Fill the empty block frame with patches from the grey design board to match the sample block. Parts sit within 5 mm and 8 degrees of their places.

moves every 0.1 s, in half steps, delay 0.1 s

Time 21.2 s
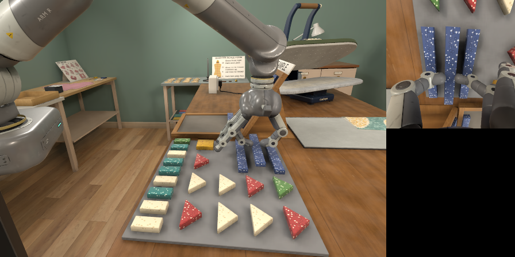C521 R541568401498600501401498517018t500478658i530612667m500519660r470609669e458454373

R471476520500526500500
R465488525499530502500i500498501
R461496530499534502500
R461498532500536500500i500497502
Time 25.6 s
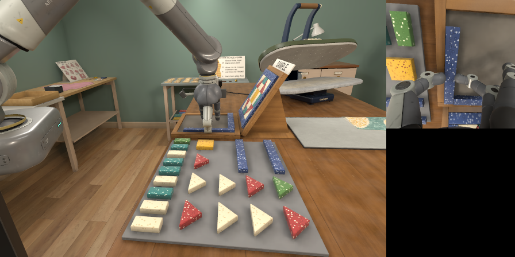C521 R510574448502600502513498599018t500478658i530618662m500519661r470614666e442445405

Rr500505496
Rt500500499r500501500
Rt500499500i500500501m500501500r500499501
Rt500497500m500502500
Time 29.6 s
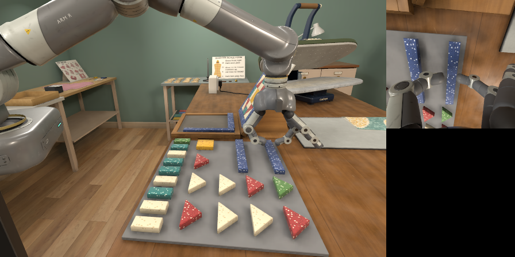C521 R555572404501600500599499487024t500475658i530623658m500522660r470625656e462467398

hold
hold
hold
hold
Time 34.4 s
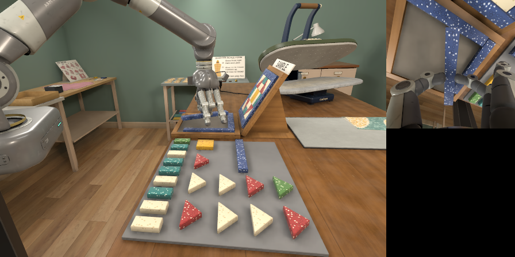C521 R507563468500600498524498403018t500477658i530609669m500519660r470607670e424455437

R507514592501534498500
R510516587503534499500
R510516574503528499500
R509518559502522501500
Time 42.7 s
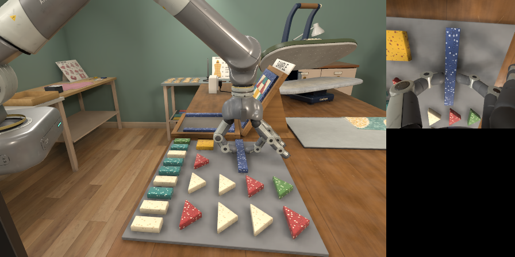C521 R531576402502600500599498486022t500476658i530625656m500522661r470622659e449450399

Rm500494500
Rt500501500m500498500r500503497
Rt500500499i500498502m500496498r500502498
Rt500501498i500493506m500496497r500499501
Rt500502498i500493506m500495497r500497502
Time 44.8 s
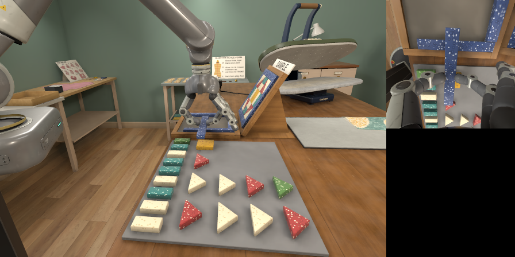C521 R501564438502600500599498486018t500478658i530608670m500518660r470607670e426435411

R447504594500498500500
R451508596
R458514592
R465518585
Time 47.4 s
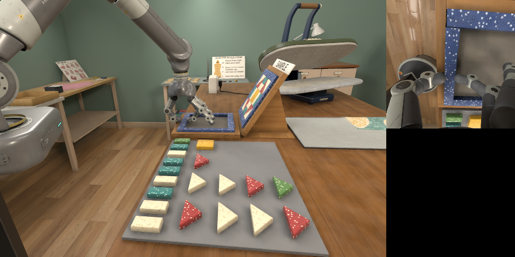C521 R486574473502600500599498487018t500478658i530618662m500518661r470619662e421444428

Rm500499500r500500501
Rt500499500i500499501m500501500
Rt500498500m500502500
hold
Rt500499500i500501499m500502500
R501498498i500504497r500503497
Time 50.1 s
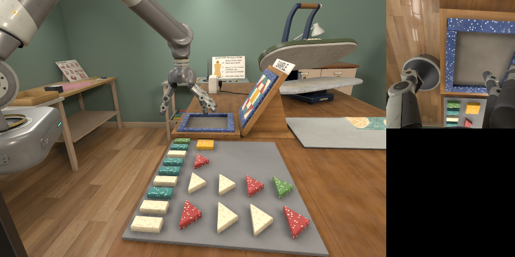C521 R486562473500600500599500486152t500409676i530625657m500590678r470625657e418439424

R498480487t500511500
R498482474t500510499m500489499
R496490459t500508499m500489499
R497496442t500507500m500489500
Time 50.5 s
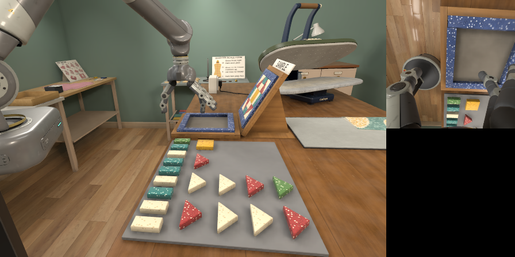C521 R486559469500600501599500486131t500421676i530625657m500575678r470625657e417436420

R495498429t500506500m500488500
R493500422t500507499m500487500
R494500420t500507499m500488500
R494500418t500508499m500488500
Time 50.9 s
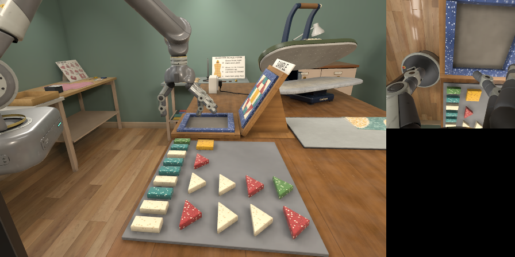C521 R484558453500600501599500486108t500429676i530625657m500560678r470625657e415430412

R494500418t500508500m500488500
R495500417t500509500m500488500
R494500418t500510500m500489500
R494500418t500510500m500495500
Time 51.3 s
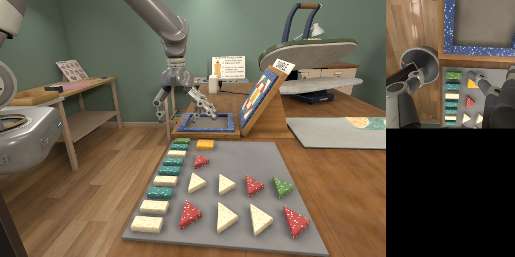C521 R483558435500600501599500486085t500438676i530625657m500546678r470625657e413426403

R492500418t500510500m500496500
R494498418498498499500t500510500
R494498418t500512500
R494500418t500501500i500499501m500498500r500499501
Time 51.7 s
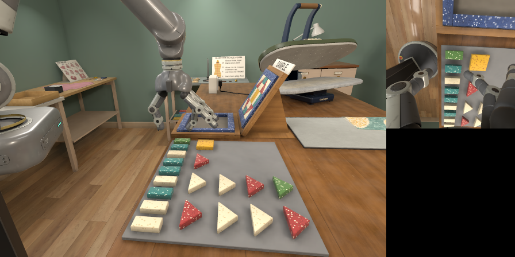C521 R482558416500600501599500487069t500449676i530625657m500541678r470625657e410423395

R494502418t500499500i500497502m500498500r500497503
R494508418t500501500i500499500m500499500r500500501
R494514418i500499501m500499500r500499501
R495522423i500499501
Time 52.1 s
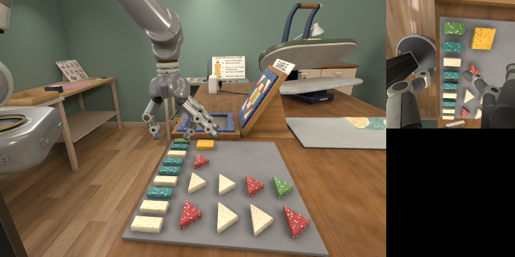C521 R480559398500600501599500487065t500451676i530623658m500540678r470624658e410421389

R494528431t500505500i500502499m500501500r500501499
R495526444t500501500i500501500m500499500r500501499
R497522457t500503500i500502499m500501500r500503497
R498516472t500501500i500499501m500499500r500502498
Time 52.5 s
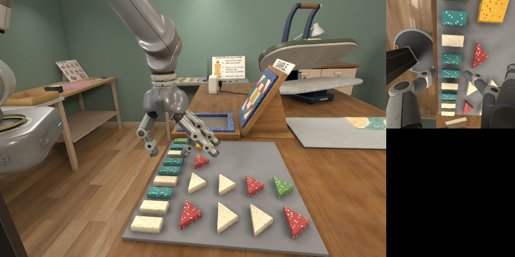C521 R479565384500600500599500487062t500455676i530624657m500540678r470622659e414422386

R499510483t500503500i500500499m500501500r500504497
R500504494t500502500
Ri500502498r500502498
Ri500503497r500501499
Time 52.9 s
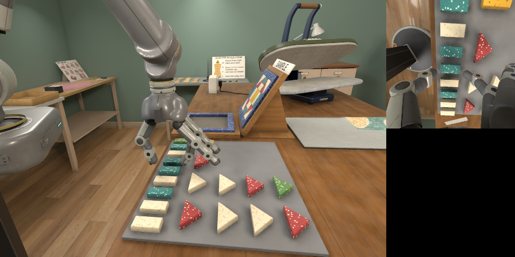C521 R479567381500600500599500487060t500457676i530621661m500540678r470624657e415422386

R500500500i500503497
Ri500505496
hold
Ri500505496
hold
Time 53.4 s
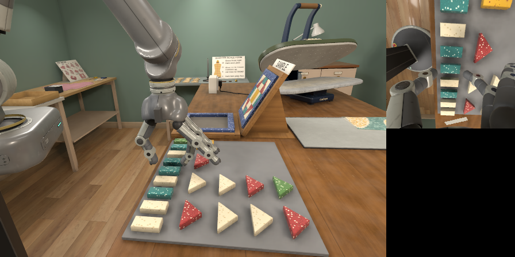C521 R479567381500600500599500487060t500457676i530623659m500540678r470625657e415422386

R500502500
R500508500
R498514499
R498520499
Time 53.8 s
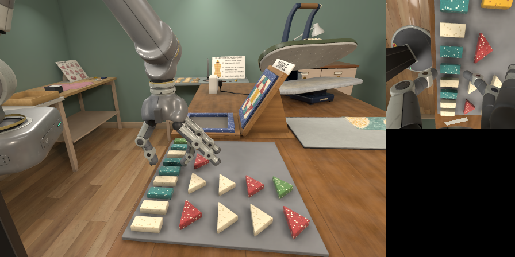C521 R479568381500600500599500487060t500457676i530625657m500540678r470625657e416423386

R500522500
R500520500
R500514500
R500508500
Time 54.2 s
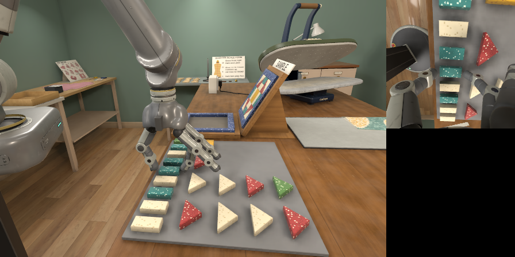C521 R479573381500600500599500487060t500457676i530625657m500540678r470625657e420425387

R500504500
hold
hold
Rt500505500m500495500
hold
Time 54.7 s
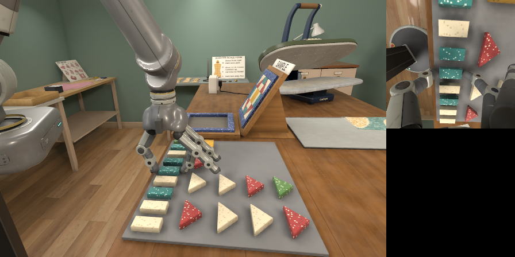C521 R479573381500600500599500487060t500457676i530625657m500540678r470625657e420425387

Rt500505500
Rt500505500m500495500
Rt500501500m500499500
Rt500503499i500497503m500495499r500496503
R500500500i500495505r500493506
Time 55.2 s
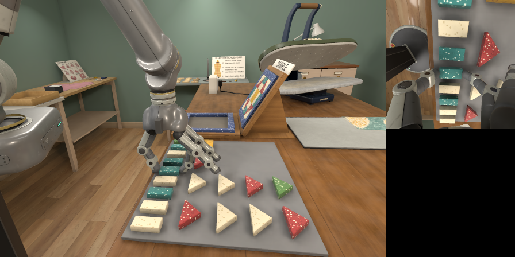C521 R479573381500600500599500487053t500461676i530625657m500537678r470625657e420425387

R500498500i500494505m500494499r500493506
R500492500i500495504r500493505
R500484500i500496503r500493505
R502476501i500495504r500494504
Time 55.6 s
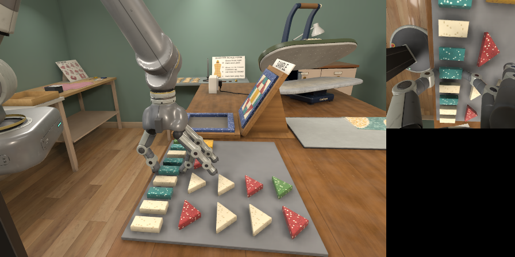C521 R478572381500600500599500487052t500461676i530618662m500536678r470616664e418424387

R505466506500498500500
R509462518499492502500
R516462530499484502500
R523470545500478500500
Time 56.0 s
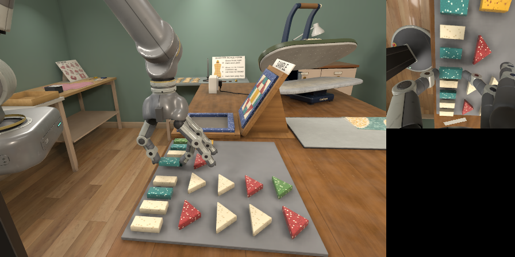C521 R480565384500600500600500491052t500461676i530614666m500536678r470611667e414422386

R530484558500472500500
R536494566500466500500
R539498569500464500500
R540498571500464500500e525518533
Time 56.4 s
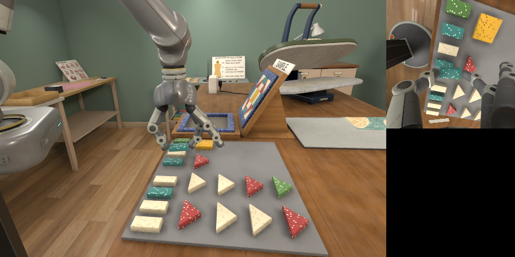C521 R487561397500600500599500514052t500461676i530614666m500536678r470611667e417424390

R540500573500464500500
R540502573500464500500
R538500571503464499500
R538498571503464499500
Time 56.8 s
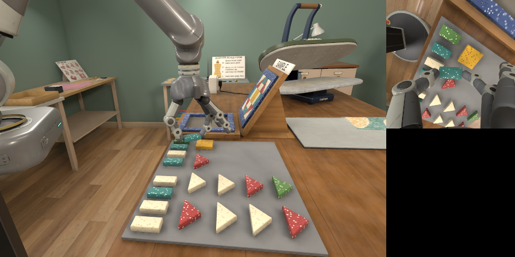C521 R496561413499600499591501541052t500461676i530614666m500536678r470611667e423429397

R538498571501464498500
R540502573500464500500
R540502573500464500500
R540500571501464498500
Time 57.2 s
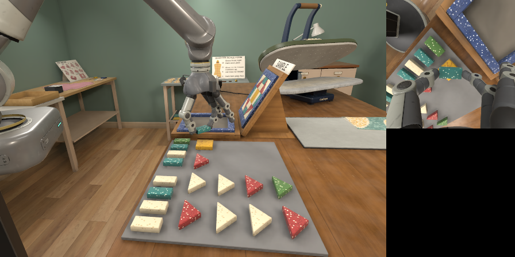C521 R505561429499600499576501565052t500461676i530614666m500536678r470611667e431435403

R538498573503464499500
R538500571503464499500
R540500571501464498500
R540502571500464500500
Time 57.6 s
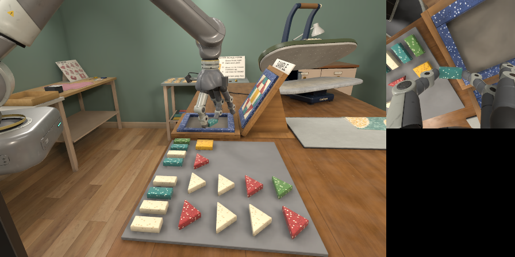C521 R514561445500600500555500584052t500461676i530614666m500536678r470611667e438443409

R540506571500464500500
R537512568503464499500
R536516566503468499500
R531516556501472498500
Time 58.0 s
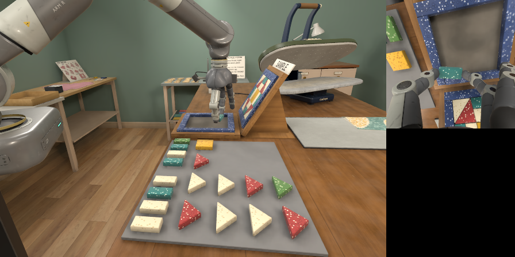C521 R521563459500600499532501595052t500461676i530614666m500536678r470611667e444452414

R523516545501478498500
R515512532503484499500
R511508518503490499500
R506504508500496500500
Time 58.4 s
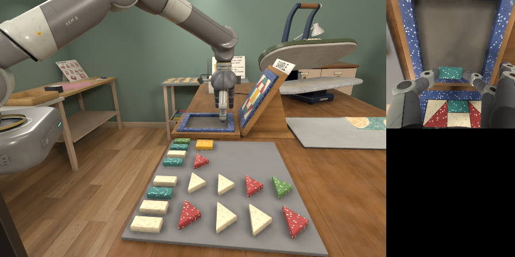C521 R527566470500600500514500599052t500461676i530614666m500536678r470611667e450463419

hold
hold
hold
hold
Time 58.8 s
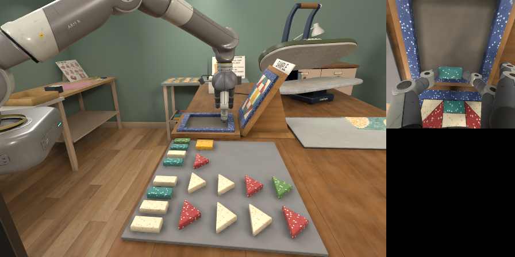C521 R527567470500600500513500599052t500461676i530614666m500536678r470611667e450464419

hold
R500504500m500496500
R503508499i500501499
R503512499r500501499
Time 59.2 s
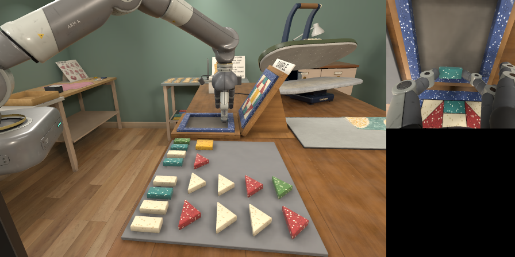C521 R528568470500600500514500599052t500461676i530614666m500537678r470611667e450464419

R500514500t500502500m500496499r500502499
R498516499r500503498
R500516500m500497499r500503498
R500512500t500503500i500501499m500498500
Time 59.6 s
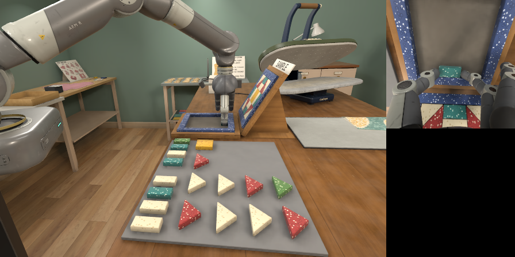C521 R528571470500600500514500599049t500462676i530615665m500534678r470614665e451466420

Rr500502499
R500506500
Rt500502500i500501499
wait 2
Rt500501500m500499500
Rt500501500m500499500
Rt500498500m500502500
Rt500497500m500503500
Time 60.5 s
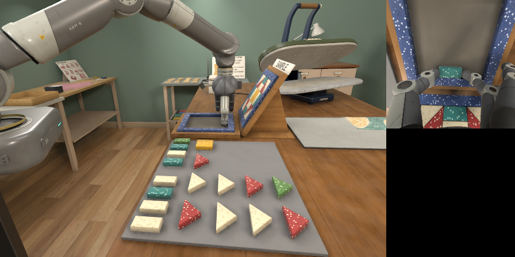C521 R528571470500600500514500599051t500462676i530616664m500536678r470616664e451466420

Rt500496500m500504500
hold
Rm500503500
Rm500503500
R500494500
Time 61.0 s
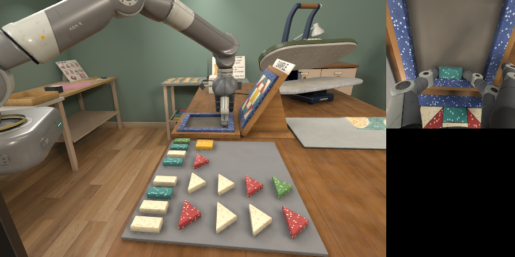C521 R528572470500600500514500599058t500458676i530616664m500539678r470616664e451466420

R500484500
R499472497i500503498r500504497
R496464492501498498500i500506496m500499500r500506495
R490464480500492500500i500507495r500506495
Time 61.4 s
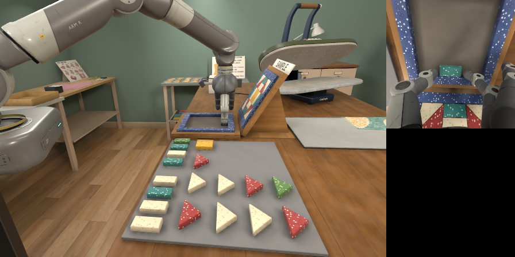C521 R528567470500600500513500599060t500458676i530618663m500541678r470619662e450463418

R483466467500484500500i500505496r500504496
R476478450500478500500r500505496
R468490435500472500500
R463498425499468502500i500501499
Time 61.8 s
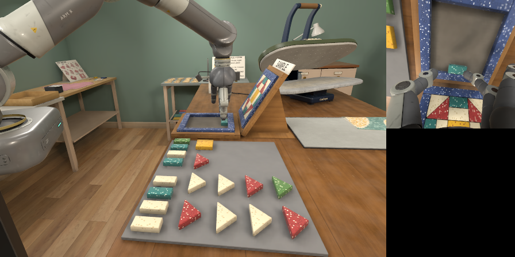C521 R523562461501600500499500600059t500458676i530624658m500540678r470623659e445451411

R460500420499466502500
R459500416499464502500
R459498418499464502500i500502498
R461498418499464502500i500502498
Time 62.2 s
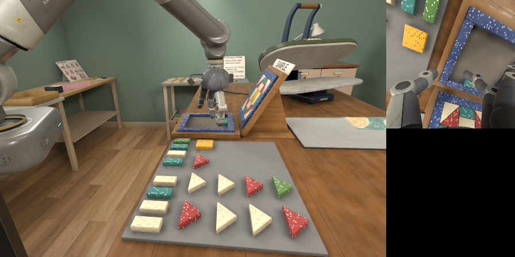C521 R514561443501600501472500596059t500458676i530623659m500540678r470625657e440440398

R461500418500464500500
R459500418498464499500
R459500418497464501500
R459500418499464502500i500503497e468472463
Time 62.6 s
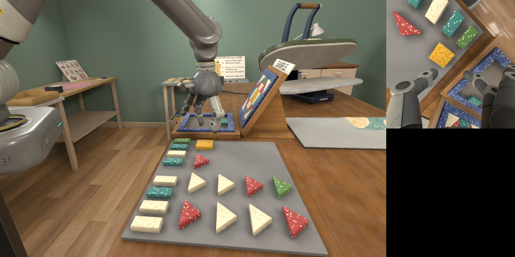C521 R505561425501600500446500584059t500458676i530623659m500540678r470625657e433432387

R459500418499464502500e466472462
R459500418499464502500
R459500418499466502500
R461500418497464501500
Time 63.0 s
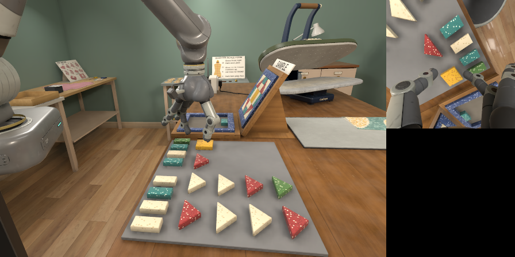C521 R496561407500600501425500566059t500458676i530622659m500540678r470625657e425427378

R461498418498464499500
R459502418500464500500
R459508418499464502500
R460512420499466502500
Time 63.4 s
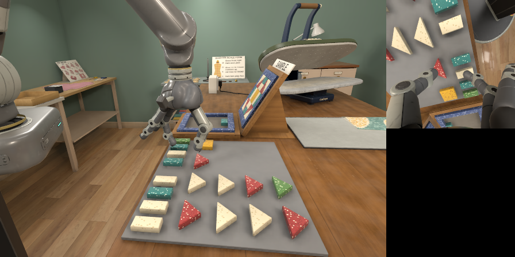C521 R487562389501600501410500543059t500458676i530622659m500540678r470625657e418423371

R464516428500468500500
R469516440498474499500
R478514455497480501500
R485512468499486502500e499502470
